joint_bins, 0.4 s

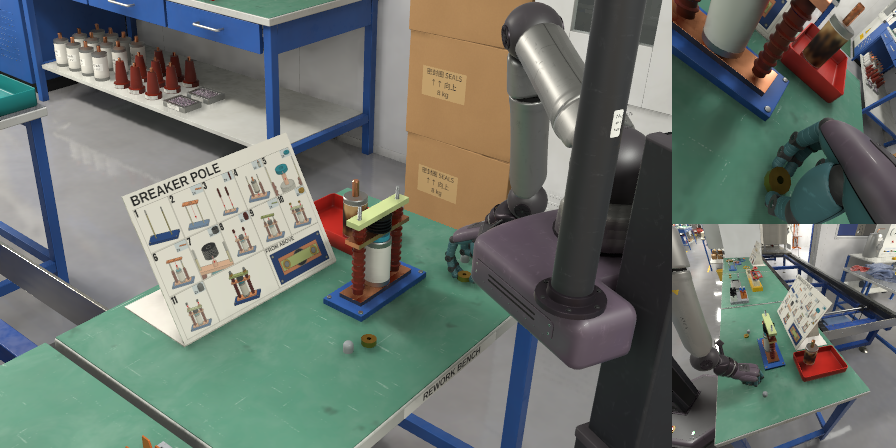R joints 15 74 -8 98 -56 -38 18, 513 -87 817, 0 0 -100, 91 42 0, 22, tips 16 27 124, 23 65 125, 6 64 125, -10 40 64, -21 40 58. Torso joints 857. Camera -733 795 1756, 80 -37 -48, -42 -91 1

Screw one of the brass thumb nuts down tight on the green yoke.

128 121 128 132 125 129 131 18 128 124 129 128 128 128 128 128 128 128 128 126 129 129 126 128
